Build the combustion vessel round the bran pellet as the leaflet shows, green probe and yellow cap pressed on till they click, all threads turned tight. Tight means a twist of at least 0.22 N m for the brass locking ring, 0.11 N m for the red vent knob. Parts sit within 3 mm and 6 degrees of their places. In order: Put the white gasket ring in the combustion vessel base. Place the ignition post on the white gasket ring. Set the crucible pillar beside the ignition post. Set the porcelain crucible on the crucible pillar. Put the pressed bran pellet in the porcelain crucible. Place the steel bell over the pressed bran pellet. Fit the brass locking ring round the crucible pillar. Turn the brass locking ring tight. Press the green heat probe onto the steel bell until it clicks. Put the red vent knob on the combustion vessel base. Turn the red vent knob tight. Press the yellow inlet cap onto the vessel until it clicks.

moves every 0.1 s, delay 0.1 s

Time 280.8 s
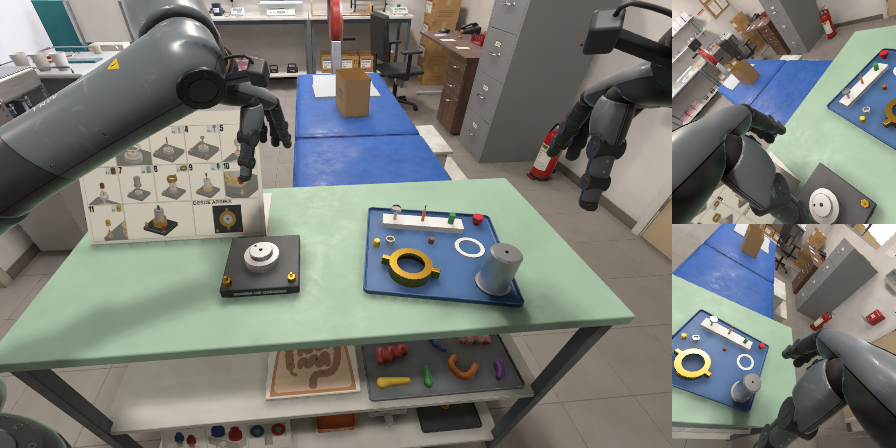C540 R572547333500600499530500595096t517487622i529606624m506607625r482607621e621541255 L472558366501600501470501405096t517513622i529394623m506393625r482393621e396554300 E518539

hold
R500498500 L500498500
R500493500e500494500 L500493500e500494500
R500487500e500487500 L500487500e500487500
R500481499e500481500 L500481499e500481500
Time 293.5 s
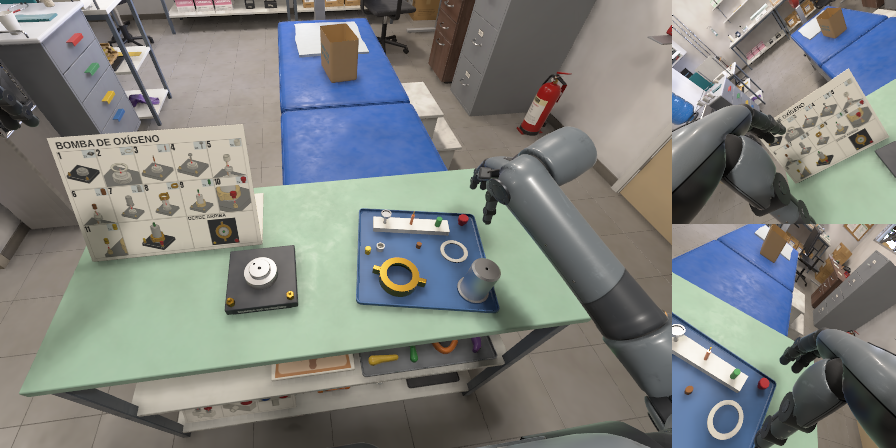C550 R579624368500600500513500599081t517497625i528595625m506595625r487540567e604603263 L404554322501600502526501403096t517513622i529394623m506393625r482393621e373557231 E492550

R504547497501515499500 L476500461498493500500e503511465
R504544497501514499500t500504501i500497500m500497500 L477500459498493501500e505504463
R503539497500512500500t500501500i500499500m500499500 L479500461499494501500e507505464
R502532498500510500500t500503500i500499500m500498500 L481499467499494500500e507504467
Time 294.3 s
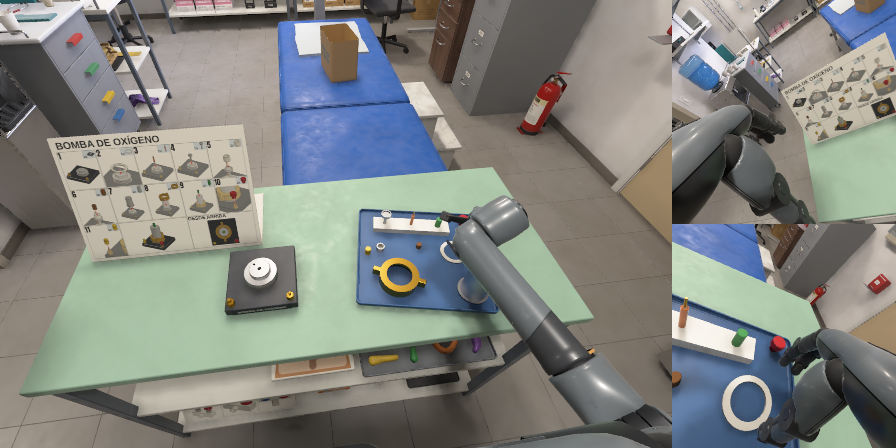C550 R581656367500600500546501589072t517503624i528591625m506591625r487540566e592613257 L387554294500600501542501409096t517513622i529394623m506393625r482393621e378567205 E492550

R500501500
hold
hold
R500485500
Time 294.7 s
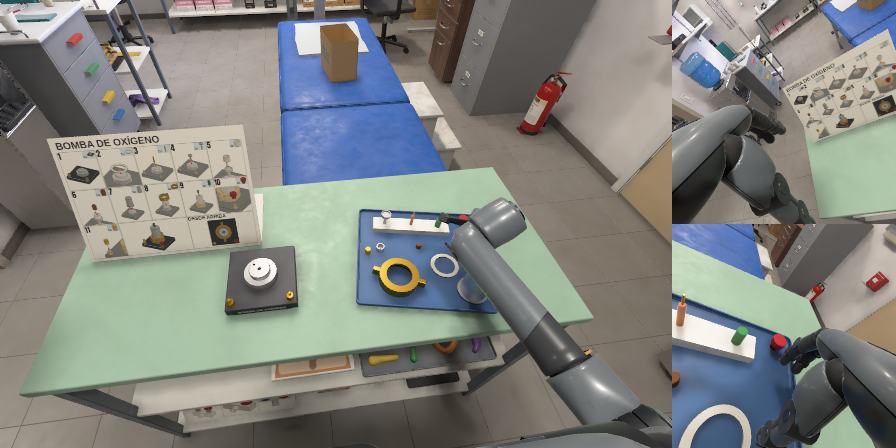C550 R581657367500600500547500588078t517500623i528594625m506594625r487540567e592613257 L386554293500600500543500410096t517513622i529394623m506393625r482393621e379567204 E492550

R499471498
R491467489500498500500
R483471478500496499500
R480485474500496499500
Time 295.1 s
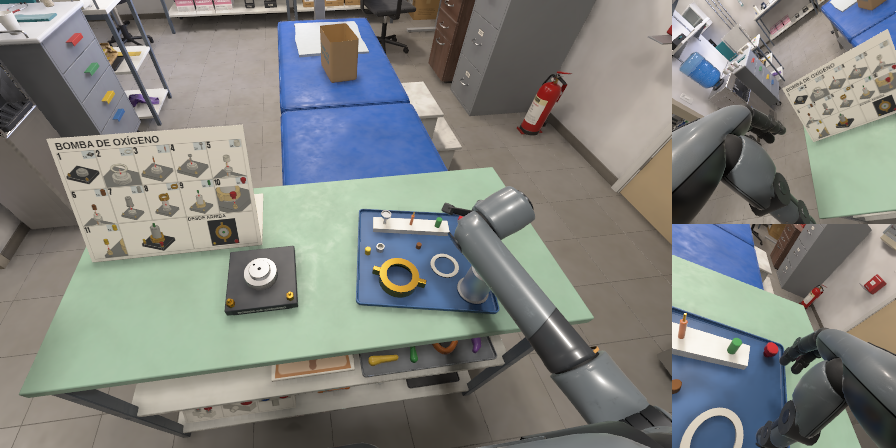C551 R580647365500600500546500589078t517499623i528594625m506594625r487540567e593612256 L386554293500600500543500410096t517513622i529394623m506393625r482393621e378567204 E492550

R480502476500496500500
R487517485
R495524494
R499523499
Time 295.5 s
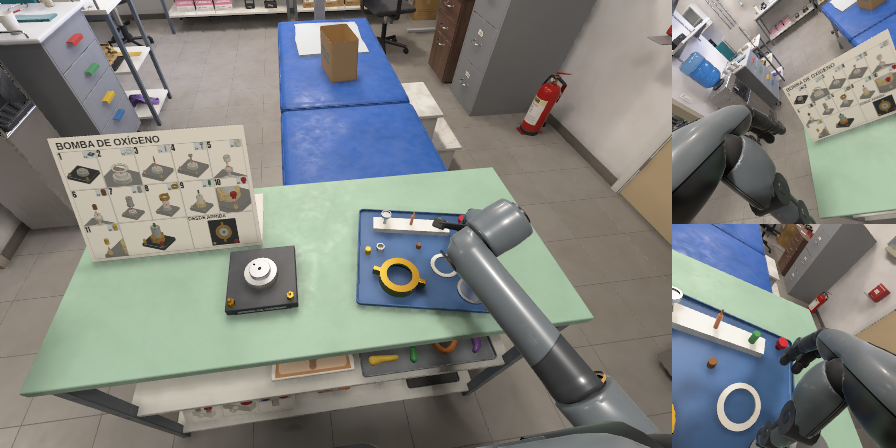C550 R573646355500600501541499591078t517499623i528594625m506594625r487540567e593613249 L386554293500600500543500410096t517513622i529394623m506393625r482393621e379567205 E492550

R500516500
R500508500
R500502499
hold
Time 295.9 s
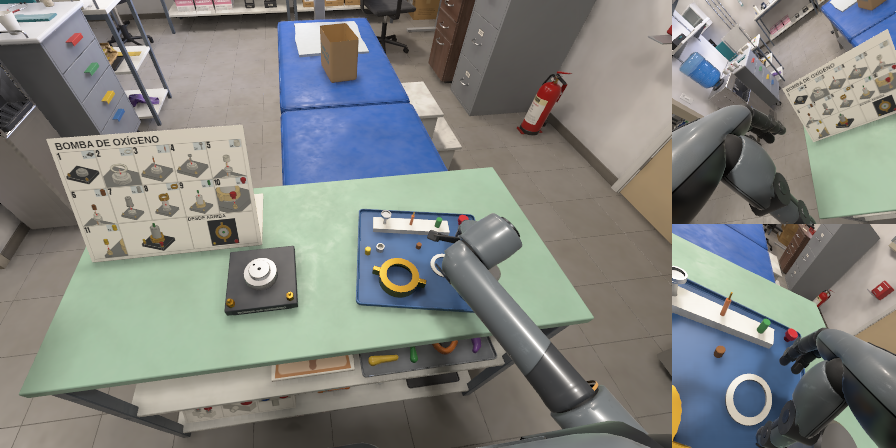C551 R572654355500600500541500591078t517499623i528594625m506594625r487540567e592614247 L386554293500600500543500410096t517513622i529394623m506393625r482393621e378567204 E492550

hold
hold
hold
R494509502
R488518504
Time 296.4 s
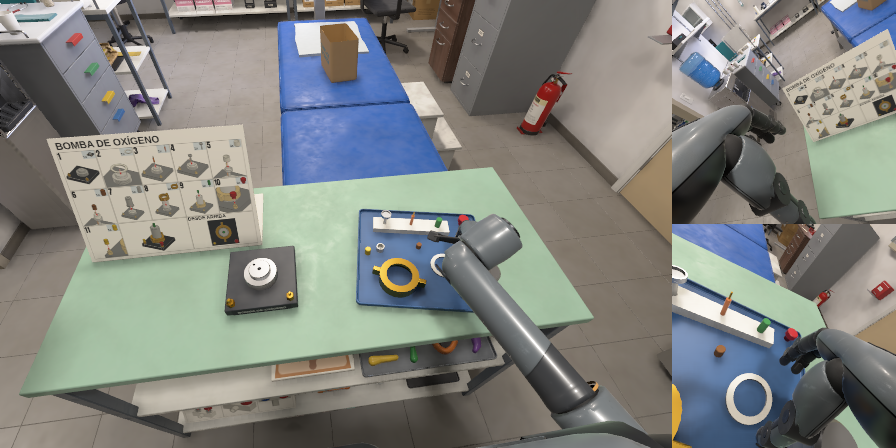C550 R572654355500600500541500591078t517499623i528594625m506594625r487540567e592614247 L386554293500600500543500410096t517513622i529394623m506393625r482393621e378567204 E492550

R488521504e495503505 L500500500
R493519503
R497516501
R499512500
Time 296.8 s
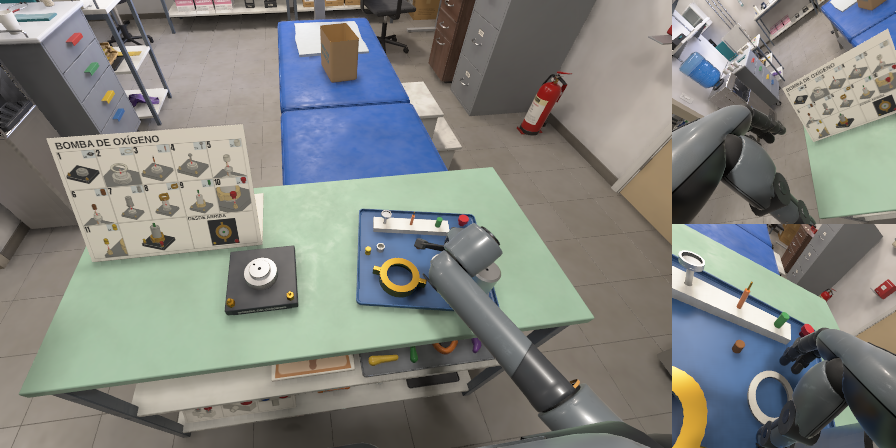C551 R568662356500600500541500591078t517499623i528594625m506594625r487540567e589615249 L386554293500600500543500410096t517513622i529394623m506393625r482393621e379567204 E492550

R500506499
hold
hold
hold
R500500500
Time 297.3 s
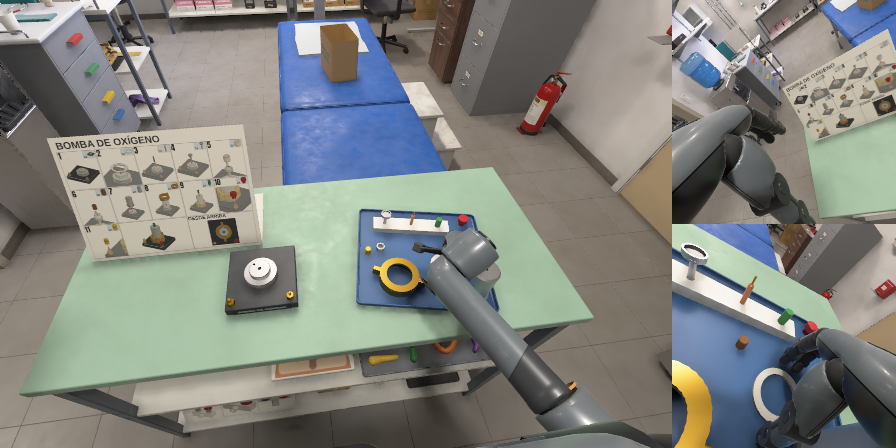C550 R568664356500600501541499591078t517499623i528594625m506594624r487540567e589616249 L386554293500600500543500410096t517513622i529394623m506393625r482393621e379567205 E492550

R500499500t500504500i500498500m500497500
Rt500507500i500495500m500495500
R500499500m500495500
Rt500506500i500495500m500495500
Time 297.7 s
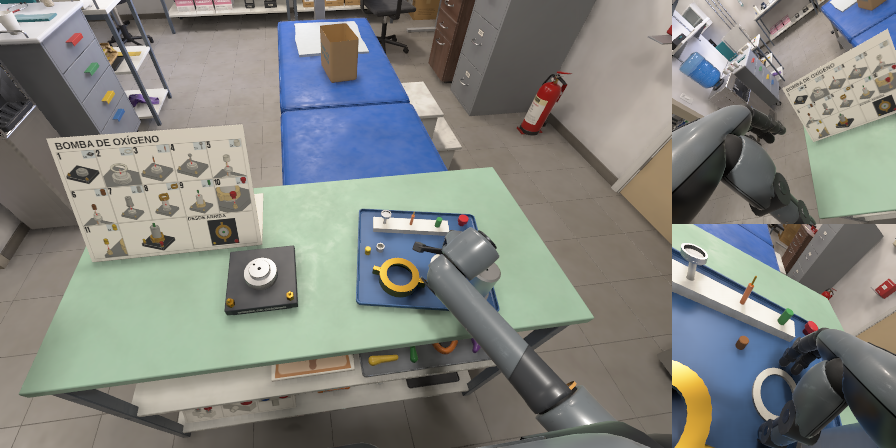C550 R568664356500600500541500591070t517504623i528590625m506591624r487540567e589616249 L386554293500600500543500410096t517513622i529394623m506393625r482393621e378567204 E492550

Rt500506500i500495500m500495500
Rt500505500i500495500m500495500
Rt500505500i500495500m500495500
Rt500505500i500495500m500495500
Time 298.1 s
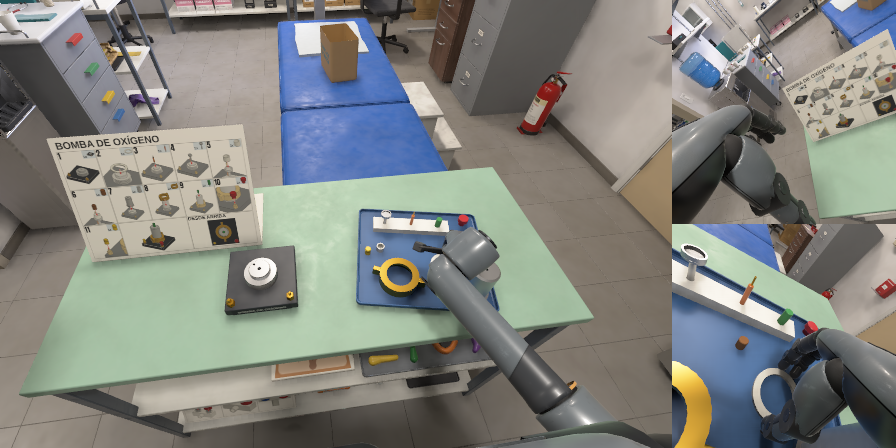C550 R568664356500600500541500591058t517510623i527584625m506584624r487540567e589616249 L386554293500600500543500410096t517513622i529394623m506393625r482393621e378567205 E492550

Rt500499500i500501500m500495500
Rt500505500i500498500m500498500
Rt500509500i500496500m500496500r500500498
Rt500510500i500495500r500500497
Rt500509499i500496499m500496499r500500497
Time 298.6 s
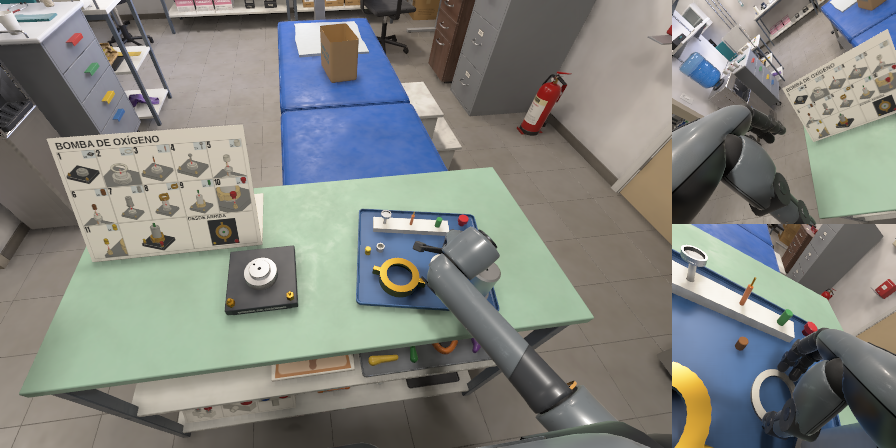C550 R568664356500600500541500591049t517515623i527581625m506581625r487540566e589616249 L386554293500600500543500410096t517513622i529394623m506393625r482393621e379567205 E492550

Rt501508499i500497500r500500497
Rt501509499i500497500m500495499
Rt501510499i500497500m500494499r500501498
Rt501511499r500501498
R501501500t501512498i500496499m500493498
R501499500t501513498
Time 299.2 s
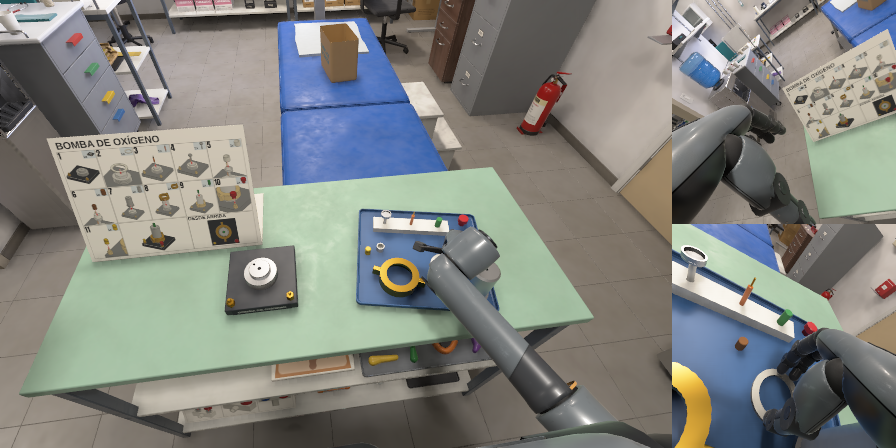C550 R568664356500600500541500591047t517516624i526579625m506582625r487541561e589616249 L386554293500600500543500410096t517513622i529394623m506393625r482393621e379567205 E492550

R500496500t501514498i500495500m500492499r500500499
R500487500t501515498m500491499
R498478500500499500500t502516497i500494499m500491498r500501498
R485477499499496500500t502518496i499490498m500488497
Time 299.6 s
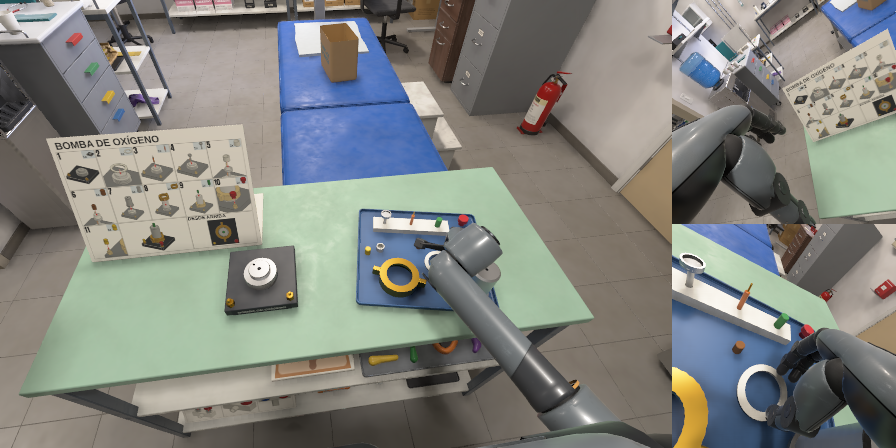C551 R568660356500600500541500591033t517526622i526575624m506576624r487541560e589616249 L386554293500600500543500410096t517513622i529394623m506393625r482393621e378567204 E492550

R471480497499493500500t501513496i499489498m500490498
R461485497500489500500t499491503i500501501m500502502r500498508
R472492498500491500500t498492504i500501502m500500503
R490498499500496500500i500500502m500499503
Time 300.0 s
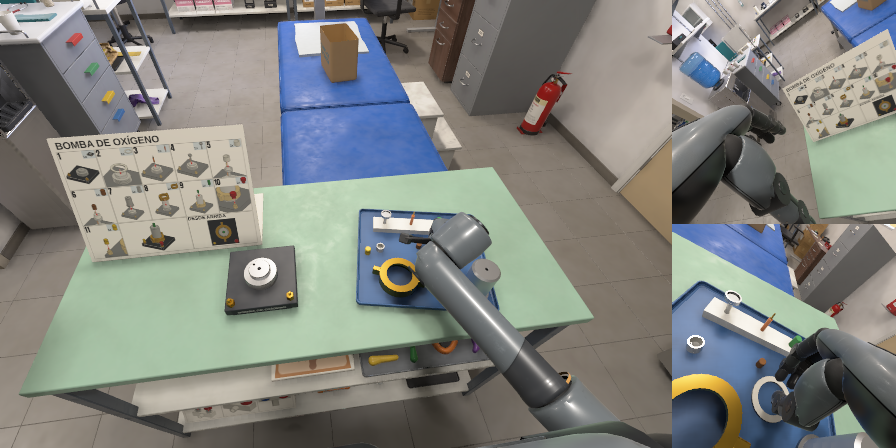C550 R555652355500600500530500596020t518533622i526569624m506569623r487540563e588616251 L386554293500600500543500410096t517513622i529394623m506393625r482393621e379567204 E492550

Rt499501501m500496500
Rt500504500i499495500m500494500
R500500500t500505500i499494500m500494500
Ri499494500m500495500
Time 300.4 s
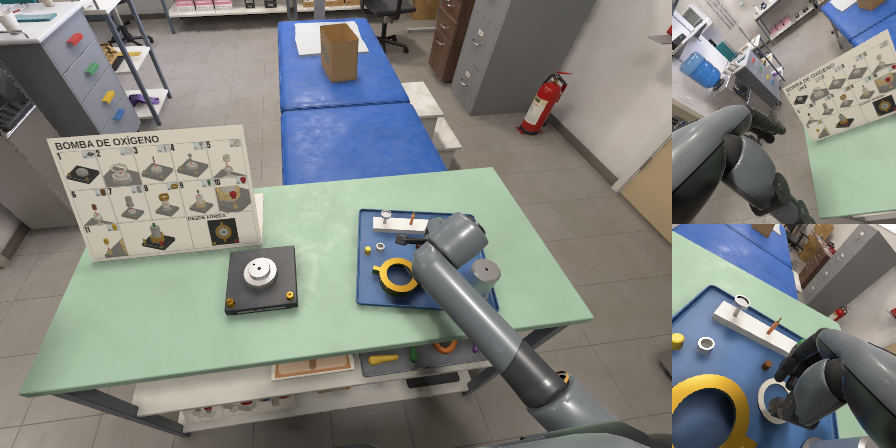C550 R554652355500600500528500596017t517532623i525565625m506565625r487540567e588616251 L386554293500600500543500410096t517513622i529394623m506393625r482393621e378567205 E492550

Rt500503500i499494500m500494500
Rt500504500i499493500m500494500
Ri499493500m500495500
Rt500504500i499493499m500494499
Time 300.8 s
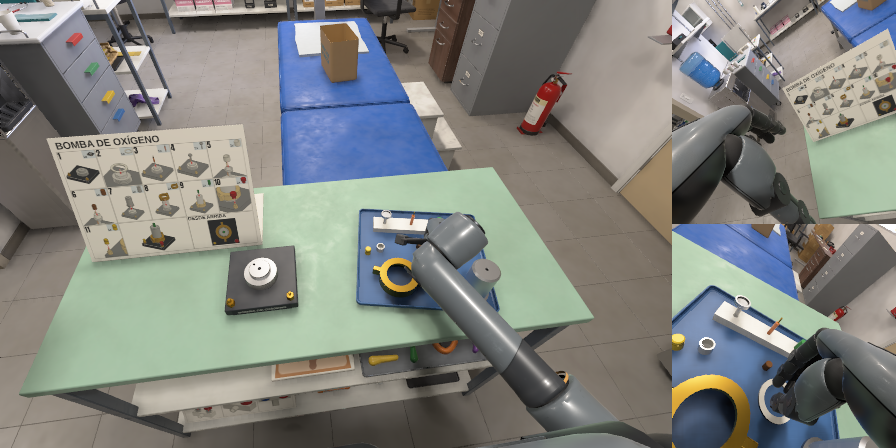C550 R554652355500600500528500596005t517536624i524557625m506557625r487540567e588616251 L386554293500600500543500410096t517513622i529394623m506393625r482393621e379567205 E492550

R504502501500498500500t500495500i501506499m500505499
R513506503500493500500t500488500i501514501m500512500
R521510505500489500500t500483500i502517500m500518500
R524511506500487500500t500482500i502518500m500518501
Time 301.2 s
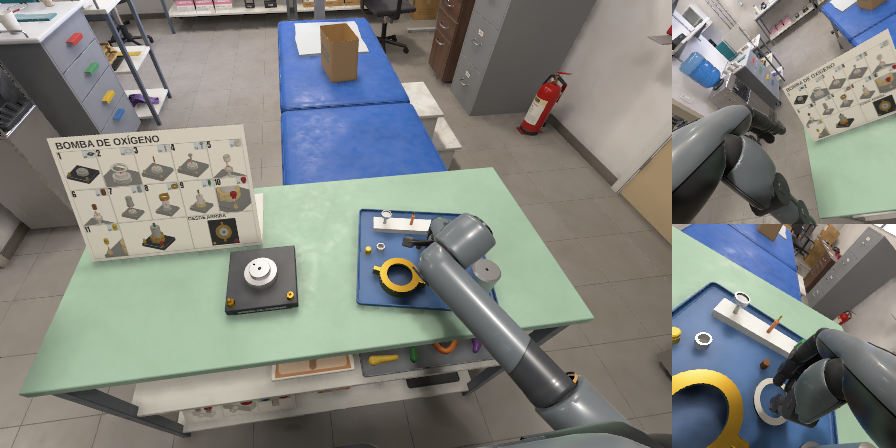C550 R558654356500600500521500598017t517530624i525564625m506563624r487540567e590615251 L386554293500600500543500410096t517513622i529394623m506393625r482393621e379567204 E492550

R521509505500488500500t500482500i502518499m500518500
R515506503500491500500t500482500i502519500m500518500
R509504502501495500500t500483500i502517500m500516500
R504501501m500511500
